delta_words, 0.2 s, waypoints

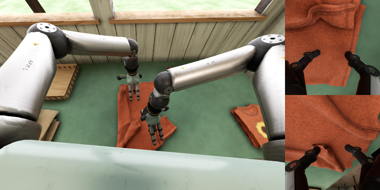R 23 589 187, -17 98 -11, 51 -1 -86, 55, tips 0 -37 145, 23 102 129, 0 36 147, -23 102 129. L -57 617 454, 0 100 0, -9 0 100, 55, tips 0 37 145, 23 -102 129, 0 -35 146, -23 -102 129. Base. Head 5 57. Camera 652, 0 84 54, 100 0 0

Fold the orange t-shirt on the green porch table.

R right 11 up 9 away 2 tipright 1 close 10t500505500i500499501m500495500r500500500 L right 5 up 11 away 2 tipleft 1 close 10t500495500i500500500m500505500r500500500 B500500500 E500499
